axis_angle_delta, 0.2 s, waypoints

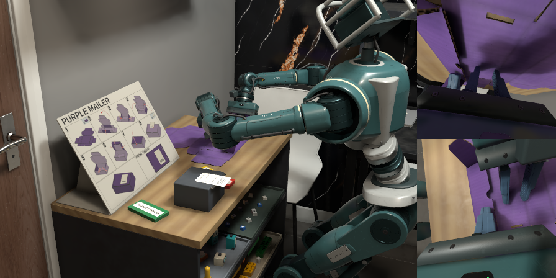R 477 -45 809, -7 51 -86, 99 14 0, 0. L 539 -10 798, 8 -58 -81, 99 10 2, 29. Base. Camera -314 1514 1489, 47 -80 -37, -86 -51 -1

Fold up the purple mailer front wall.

right position: 0.3 0.1 -0.3; rotation: -0.51 0.86 0.00 0.5; gripper: 0.5
left position: 0.3 0.1 -0.3; rotation: -0.51 0.86 0.00 0.5; gripper: 3.0
base: 0.0 0.0 0.0
